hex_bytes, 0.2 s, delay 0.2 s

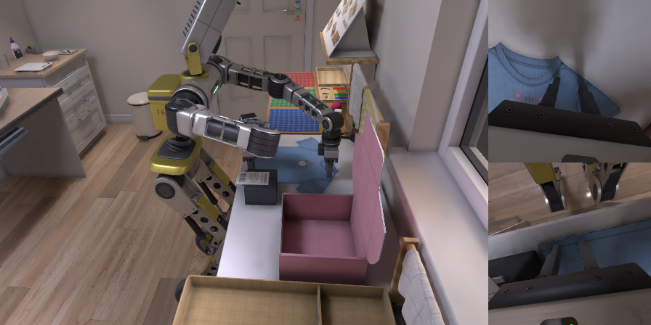R -19 789 1144, 0 100 -1, 13 1 99, 35. L 274 786 1107, 0 100 0, -12 0 -99, 36. Base. Camera 810, -3 55 83, 100 6 0

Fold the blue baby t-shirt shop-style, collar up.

7FF800821800800800AE880180080A800800800AC2800800800
